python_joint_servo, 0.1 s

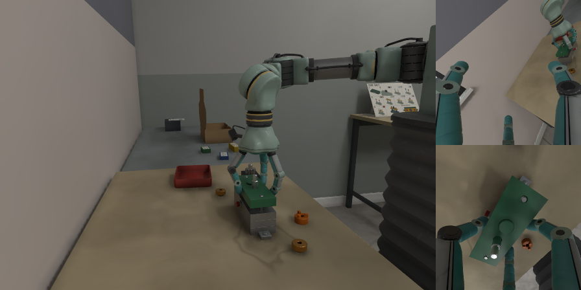R joints 88 33 -95 98 -124 101 36, 510 -152 80, 0 0 -100, -100 3 0, 68, tips 0 -47 147, 33 22 146, -32 21 146. L joints -20 61 41 138 -97 44 -124, 418 309 325, 79 -61 -11, -61 -76 -21, 142, tips 0 82 147, 71 -41 147, -71 -41 147. Torso joints 422. Base. Camera 725 465 337, -18 -96 -23, -98 19 -2
right.servo_j([1.528, 0.579, -1.660, 1.713, -2.170, 1.762, 0.621])
right.gripper.move(0.068)
right.move_thumb(0.000, -0.047, 0.147)
right.move_index(0.033, 0.022, 0.146)
right.move_middle(-0.032, 0.021, 0.146)
left.servo_j([-0.356, 1.069, 0.723, 2.402, -1.685, 0.776, -2.163])
left.gripper.move(0.142)
left.move_thumb(0.000, 0.082, 0.147)
left.move_index(0.071, -0.041, 0.147)
left.move_middle(-0.071, -0.041, 0.147)
torso.move(0.422)
base.move(0.000, 0.000, 0.000)

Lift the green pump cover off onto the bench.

right.servo_j([1.598, 0.584, -1.646, 1.724, -2.128, 1.819, 0.595])
right.gripper.move(0.053)
right.move_thumb(0.000, -0.028, 0.143)
right.move_index(0.029, 0.010, 0.144)
right.move_middle(-0.025, 0.006, 0.143)
left.servo_j([-0.358, 1.067, 0.725, 2.402, -1.684, 0.777, -2.165])
